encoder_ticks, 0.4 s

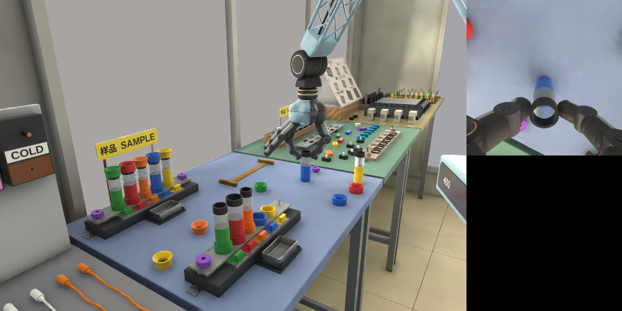R joints 39 26 -6 118 5 36 -57, 469 -387 96, 0 0 -100, 99 16 0, 29, tips 0 -27 176, 30 124 157, 0 25 178, -30 125 157. Torso joints 505. Base. Camera 428 648 426, 25 -92 -31, -97 -25 -4
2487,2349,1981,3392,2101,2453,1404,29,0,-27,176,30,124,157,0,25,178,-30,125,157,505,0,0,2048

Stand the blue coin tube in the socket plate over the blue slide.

2451,2298,1979,3412,2089,2478,1441,10,0,-5,167,30,113,166,0,-9,163,-30,113,166,505,0,0,2048
